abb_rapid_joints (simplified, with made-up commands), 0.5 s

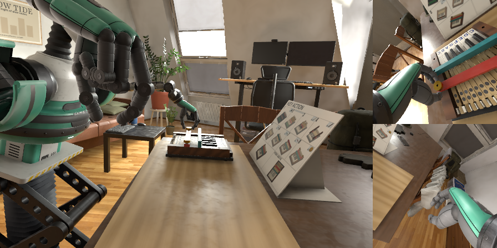R joints 145 97 -92 123 -90 91 -154, 419 -383 304, 1 0 -100, 100 -1 1, 22, tips 15 28 124, 24 65 125, 6 65 125, -10 40 66, -22 39 59. L joints 122 117 -105 115 76 -59 12, 407 538 96, 0 0 -100, -98 -21 0, 31, tips 15 -24 125, 24 -69 125, 6 -70 126, -10 -40 66, -22 -39 59. Torso joints 160. Base. Camera 545 -659 352, -12 97 -20, 99 14 5
T_ROB_R: MoveAbsJ [144.7,96.8,-92.0,122.8,-89.9,91.4,-153.6], v10, fine, tool0;
T_ROB_R: g_MoveTo 22.0;
T_ROB_R: Set_thumb [14.5,28.1,124.3];
T_ROB_R: Set_index [23.7,65.2,125.3];
T_ROB_R: Set_middle [6.2,65.0,124.9];
T_ROB_R: Set_ring [-9.9,39.8,65.7];
T_ROB_R: Set_little [-21.5,38.9,59.4];
T_ROB_L: MoveAbsJ [121.5,117.4,-104.6,115.3,75.7,-58.5,12.5], v10, fine, tool0;
T_ROB_L: g_MoveTo 30.5;
T_ROB_L: Set_thumb [14.7,-23.9,124.8];
T_ROB_L: Set_index [23.9,-69.0,125.0];
T_ROB_L: Set_middle [6.3,-69.8,125.6];
T_ROB_L: Set_ring [-10.0,-40.4,65.9];
T_ROB_L: Set_little [-21.8,-38.9,59.4];
Set_torso [159.7];
Set_base [0.0,0.0,0.0];

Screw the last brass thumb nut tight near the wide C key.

T_ROB_R: MoveAbsJ [144.0,96.9,-91.4,122.9,-89.8,91.4,-153.6], v10, fine, tool0;
T_ROB_R: Set_thumb [14.2,27.9,124.3];
T_ROB_R: Set_index [23.7,64.9,125.3];
T_ROB_R: Set_ring [-9.9,39.8,65.6];
T_ROB_R: Set_little [-21.3,38.8,59.4];
T_ROB_L: MoveAbsJ [119.2,110.5,-105.6,122.8,49.9,-77.8,70.5], v60, fine, tool0;
T_ROB_L: g_MoveTo 30.2;
T_ROB_L: Set_thumb [14.6,-23.3,124.8];
T_ROB_L: Set_index [23.8,-68.8,125.0];
T_ROB_L: Set_middle [6.3,-69.7,125.6];
T_ROB_L: Set_ring [-10.1,-40.7,65.8];
T_ROB_L: Set_little [-21.6,-38.8,59.3];
